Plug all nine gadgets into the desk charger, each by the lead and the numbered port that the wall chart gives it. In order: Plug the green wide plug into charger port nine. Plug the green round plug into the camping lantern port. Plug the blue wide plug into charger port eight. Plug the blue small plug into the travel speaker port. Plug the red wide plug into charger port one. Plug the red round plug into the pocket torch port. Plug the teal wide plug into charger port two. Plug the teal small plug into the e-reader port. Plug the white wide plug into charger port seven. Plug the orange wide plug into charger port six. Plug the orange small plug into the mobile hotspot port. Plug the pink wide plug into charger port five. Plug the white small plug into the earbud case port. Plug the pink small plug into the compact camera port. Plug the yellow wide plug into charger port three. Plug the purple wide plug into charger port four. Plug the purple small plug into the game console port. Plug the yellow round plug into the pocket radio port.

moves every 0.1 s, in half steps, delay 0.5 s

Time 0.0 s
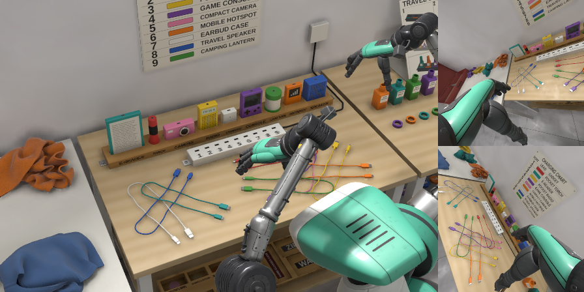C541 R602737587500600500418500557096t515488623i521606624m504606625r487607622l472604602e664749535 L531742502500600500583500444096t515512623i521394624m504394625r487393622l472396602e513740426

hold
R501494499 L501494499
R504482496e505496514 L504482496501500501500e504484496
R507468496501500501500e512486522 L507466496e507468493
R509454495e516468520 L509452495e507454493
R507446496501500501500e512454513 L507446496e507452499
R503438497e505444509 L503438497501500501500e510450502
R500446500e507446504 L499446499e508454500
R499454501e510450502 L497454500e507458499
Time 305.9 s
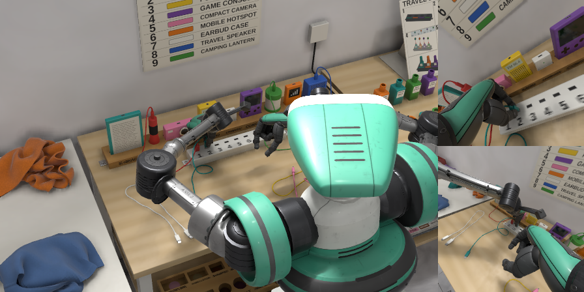C541 R532782567469590470431500572014t515527624i515568626m506543574r490540566l478539560e646765565 L494810608503600506553504415000t514464625i516446626m507455563r490457556l478458551e464748509

L499528499
L497530497
L499528499
hold
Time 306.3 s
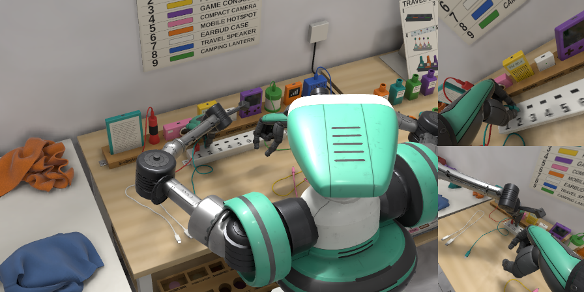C541 R532782567469590470431500572014t515527624i515568626m506543574r490540566l478539560e646765565 L493810608505600508556504417000t513463625i517446626m507455563r490457556l478458551e463749509

hold
hold
L497514497t505470487
L497506497t504478491i504523489m500501502r500500501l501500501
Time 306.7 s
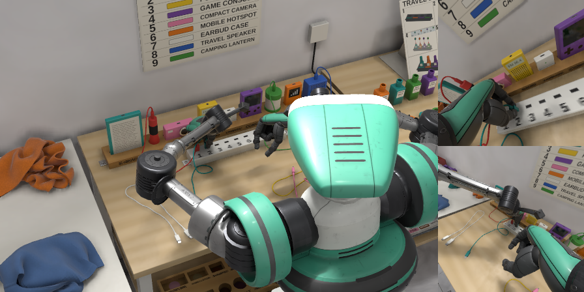C541 R532782567469590470431500572014t515527624i515568626m507543574r490540566l478539560e646764565 L494812608506599509556504417000t513463624i517446626m507455563r490457556l478458551e463749509

L499504499t502494497i500505497m500501506r500503503l501502503
Lt502506500i499490499m500501510r500503507l501502507
L497498497t502508500i499488499m500500509r500501508l500501504
L499488499t502509500i499488499m499500507l500500502
L500476500t500505500i499495500l500500502
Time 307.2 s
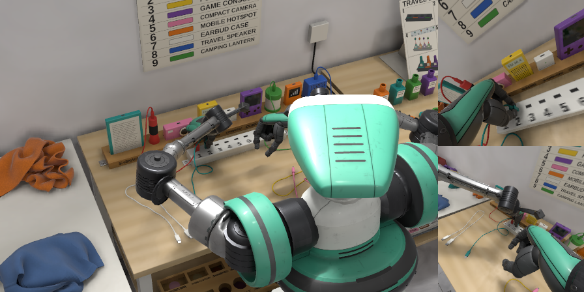C541 R532782566469590470431500572014t515527624i515568626m507543574r490540566l478539560e646764565 L494811608506599509556504417000t513463624i517446626m507455563r490457556l478458551e463749509

L502464496t500501500m500500503r500500501
L506452483i500501501m500500501
L511444468m500500499l500500501e482468481
L508442449499502501500i500501500
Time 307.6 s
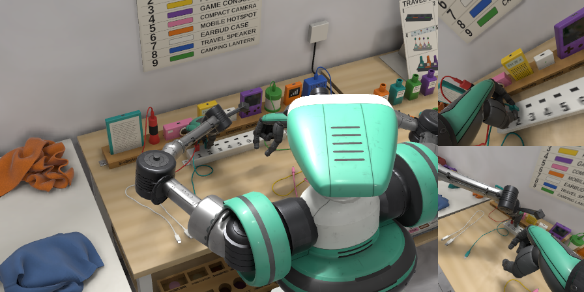C541 R532782567469590470431500572014t515527624i515568626m506543574r490540566l478539560e646764565 L493812607506600508556503417005t515468624i516439625m507457572r490460563l479460557e463749508

L495440433499506501500
L473444424496508501500
L452446419494512503500
L431450420493514504500e451478409
